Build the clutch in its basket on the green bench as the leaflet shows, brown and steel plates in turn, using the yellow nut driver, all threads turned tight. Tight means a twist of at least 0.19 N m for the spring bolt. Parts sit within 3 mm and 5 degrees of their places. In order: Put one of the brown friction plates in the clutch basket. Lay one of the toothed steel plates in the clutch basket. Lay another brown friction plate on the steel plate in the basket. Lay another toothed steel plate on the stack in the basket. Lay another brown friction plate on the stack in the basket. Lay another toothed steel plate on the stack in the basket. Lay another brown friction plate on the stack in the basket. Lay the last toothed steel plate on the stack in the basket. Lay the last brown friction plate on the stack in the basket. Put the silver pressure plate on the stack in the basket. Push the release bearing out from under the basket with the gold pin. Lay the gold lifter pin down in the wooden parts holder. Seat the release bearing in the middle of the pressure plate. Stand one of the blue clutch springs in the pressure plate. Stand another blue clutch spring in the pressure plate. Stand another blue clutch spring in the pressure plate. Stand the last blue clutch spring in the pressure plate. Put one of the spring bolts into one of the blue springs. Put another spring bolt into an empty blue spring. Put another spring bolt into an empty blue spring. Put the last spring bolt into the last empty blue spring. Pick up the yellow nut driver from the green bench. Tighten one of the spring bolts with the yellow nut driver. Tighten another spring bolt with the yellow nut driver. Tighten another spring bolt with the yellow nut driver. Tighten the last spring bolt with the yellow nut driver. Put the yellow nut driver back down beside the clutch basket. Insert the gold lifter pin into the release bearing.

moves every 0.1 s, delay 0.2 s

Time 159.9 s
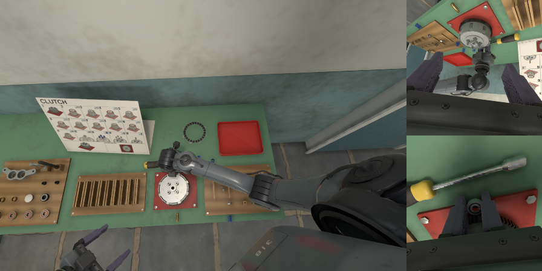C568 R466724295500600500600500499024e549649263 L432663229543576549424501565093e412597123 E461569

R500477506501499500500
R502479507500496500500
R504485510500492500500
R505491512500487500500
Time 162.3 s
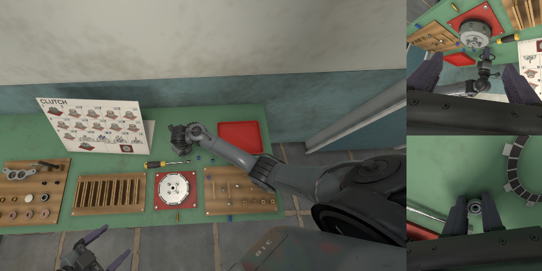C568 R476726318500600500568500574024e550647276 L432663229543576549424501565093e412597123 E461569

hold
R500500500500499500512
hold
R500500500500500500500
hold
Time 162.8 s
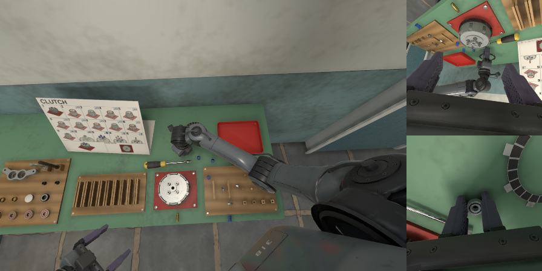C568 R476726318500600500567500574024e550647277 L432663229543576549424501565093e412597123 E461569

hold
hold
R500500500501500501500
R500499500503500503500
R501498501505500506500
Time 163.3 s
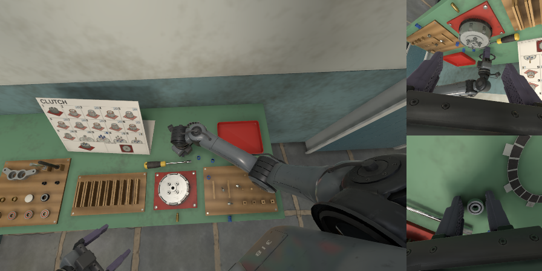C568 R476726318499600501567500574036e551647276 L432663229543576549424501565093e412597123 E461569

R500498501508500508500
R500498501509500510500
R500498500509500511500
R500498500509500511500
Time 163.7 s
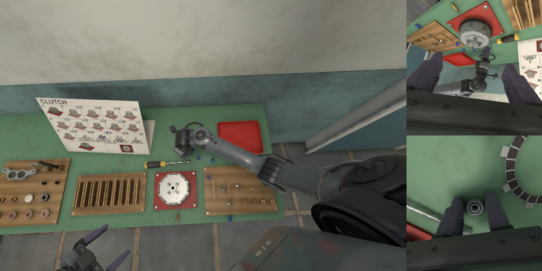C568 R476725319488599512567499574036e561648277 L432663229543576549424501565093e412597123 E461569

R499498500510500511500e529498505
R499498500510500511500
R500499499509500511500
R501499500508500509500
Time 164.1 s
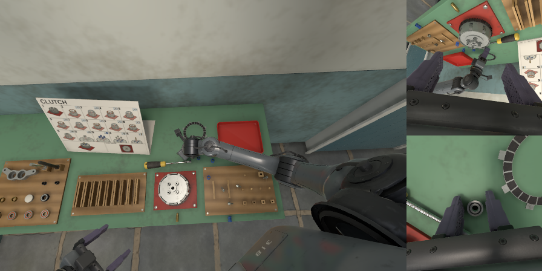C568 R476724319472593526567500574036e574647279 L432663229543576549424501565093e412597123 E461569

R500499500506500506500
R499499500503500504500
hold
hold
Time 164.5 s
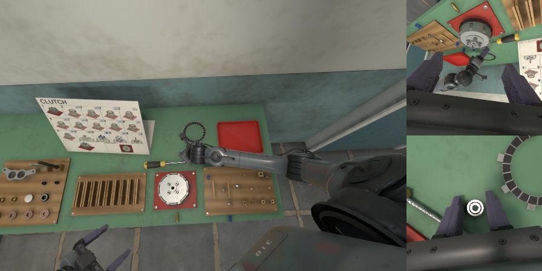C568 R476724318463587533567500574036e579646281 L432663229543576549424501565093e412597123 E461569

hold
R500501501
R500502501501500500464
hold
hold
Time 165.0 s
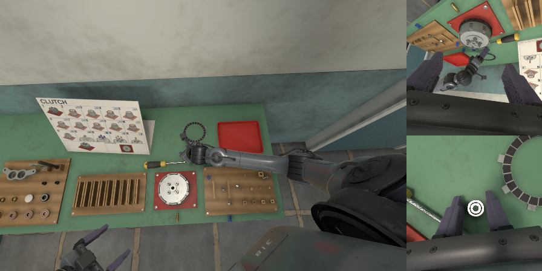C568 R476724319463587534567500574036e579646281 L432663229543576549424501565093e412597123 E461569

hold
hold
hold
hold
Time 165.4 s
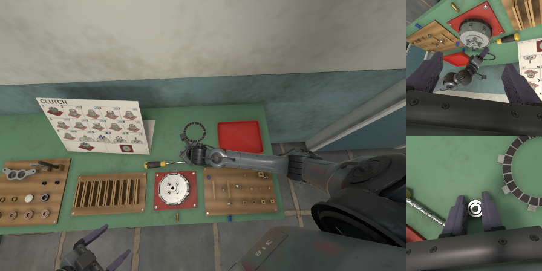C568 R476724319463586534567500574024e579646281 L432663229543576549424501565093e412597123 E461569

hold
R500491500
R500480500
R499467498499499500500
R497458493499497500500e509499498
R493452485500495501500e507501494
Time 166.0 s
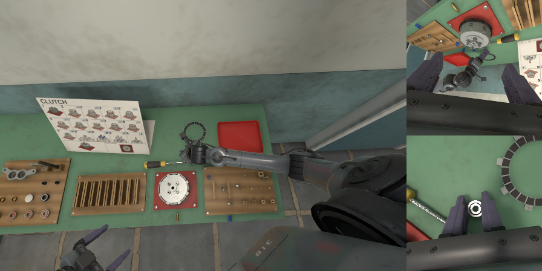C568 R476718319463586534567500574024e582645282 L432663229543576549424501565093e412597123 E461569

R489450476500491501500e503503491
R485452465500486501500e499505487
R484458456500481501500
R484471445500475500500
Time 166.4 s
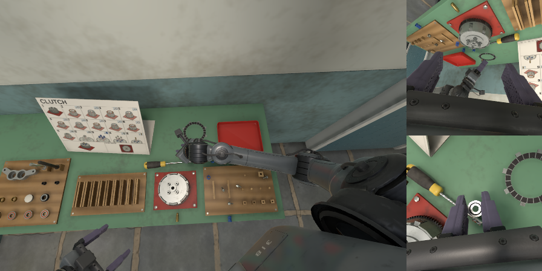C568 R472697310458586529559501581024e584646278 L432663229543576549424501565093e412597123 E461569

R485486439500470499500
R487504439500468499500e488506480
R490518443500470499500e491503489
R495526459500479499500
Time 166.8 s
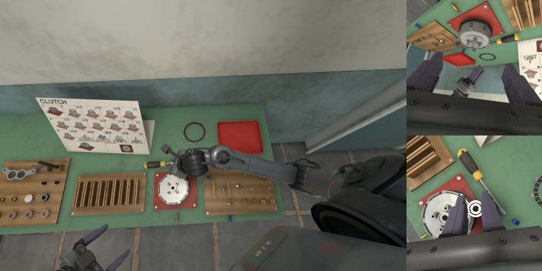C568 R466686287450586512523500597024e579649269 L432662229543576549424501565093e412597123 E461569

R498527478499488499500
R499522491
R500514497500498500500e501498510
R500507500e502498509
